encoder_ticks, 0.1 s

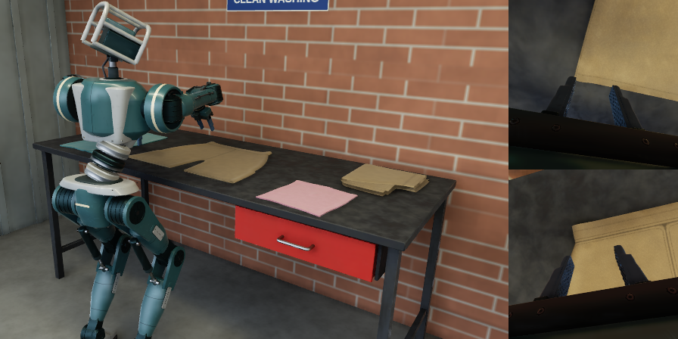R joints 95 7 -103 56 74 -69 67, 672 -55 907, 48 -10 -87, -20 -98 0, 60. L joints 96 47 -101 129 -91 82 -110, 337 149 877, 0 0 -100, -20 -98 0, 50. Torso joints 329. Base. Camera -1366 -1130 1377, 89 35 -29, 37 -93 3
3125,2122,877,2688,2887,1263,2810,60,3142,2578,901,3515,1017,2985,802,50,329,0,0,2048

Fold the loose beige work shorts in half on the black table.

3082,2078,869,2601,2877,1303,2784,50,3139,2569,873,3511,996,2961,808,50,327,0,0,2048
